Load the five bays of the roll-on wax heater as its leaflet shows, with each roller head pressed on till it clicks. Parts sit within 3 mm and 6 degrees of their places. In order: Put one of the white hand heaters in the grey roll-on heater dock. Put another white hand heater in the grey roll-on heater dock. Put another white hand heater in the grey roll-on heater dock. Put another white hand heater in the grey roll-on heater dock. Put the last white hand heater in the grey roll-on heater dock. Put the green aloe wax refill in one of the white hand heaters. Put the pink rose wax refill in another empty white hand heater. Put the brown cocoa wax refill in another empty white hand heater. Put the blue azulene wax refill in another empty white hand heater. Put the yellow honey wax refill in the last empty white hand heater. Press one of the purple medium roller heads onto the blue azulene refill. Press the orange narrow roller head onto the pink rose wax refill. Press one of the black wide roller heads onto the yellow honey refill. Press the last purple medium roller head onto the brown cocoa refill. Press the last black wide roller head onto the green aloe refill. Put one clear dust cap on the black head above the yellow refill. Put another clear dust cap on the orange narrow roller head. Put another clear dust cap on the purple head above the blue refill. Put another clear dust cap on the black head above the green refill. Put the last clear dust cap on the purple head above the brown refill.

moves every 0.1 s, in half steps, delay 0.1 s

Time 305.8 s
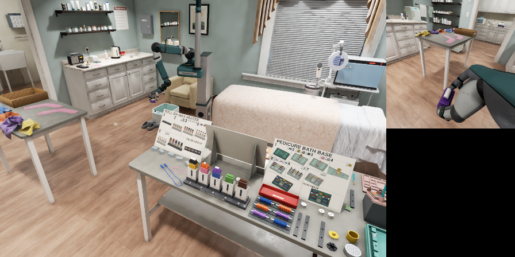C528 R393711788488583445403502524025t516519624i515574625m506545563e407583803

B538503586
B538503587
B537503586
B536503584
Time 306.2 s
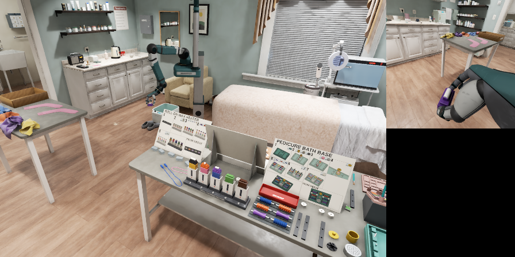C528 R392711765502583444400502499025t516519624i515574625m506545563e401583783

B535503580
B534503576
B532503571
B529502565
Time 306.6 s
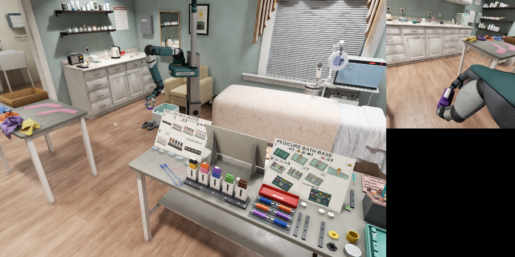C528 R396711744514583446403502477025t516519624i515574625m506545563e401583764

B526502558
B523502553
B520502546
R500500500 B517501537
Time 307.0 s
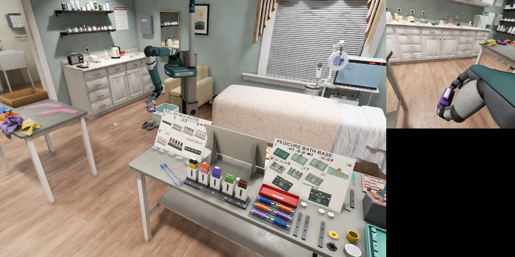C528 R402711730523583449408502462025t516519624i515574625m506545563e403583751

B513501528
R498500502 B509501521
B505501513
hold
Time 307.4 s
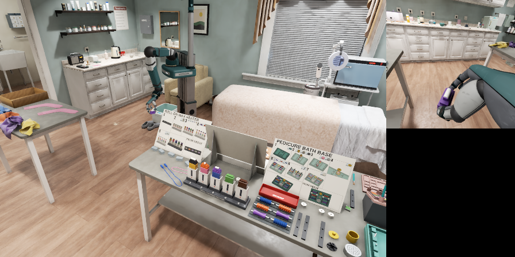C528 R404711725526583450410501456025t516519624i515574625m506545563e404584745

hold
Rt501526494 B500500500
B502500501
B505500502
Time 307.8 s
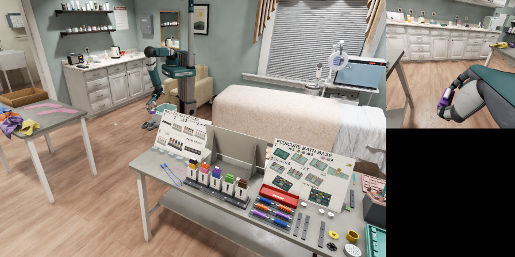C528 R404711725526583450410501456025t515519624i515574625m506545563e404584745

B508500503
B512500504
B517500506
B521500507
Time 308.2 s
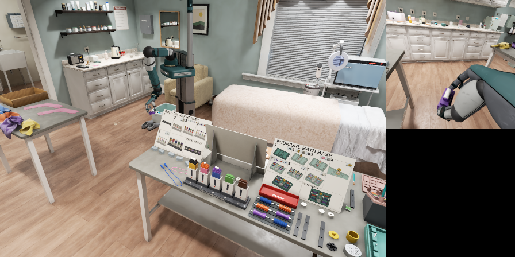C528 R402711722526583451411501454025t514519625i515574625m506545563e401584742

B525500507
B528500508
B532500510
B536500513
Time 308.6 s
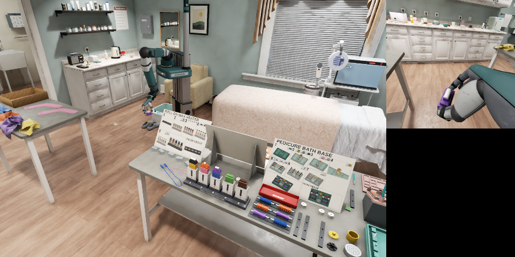C528 R394711715528583452412501452025t514519625i515574625m506545563e394584735

B540500515
B543500516
B546501518
B549501520
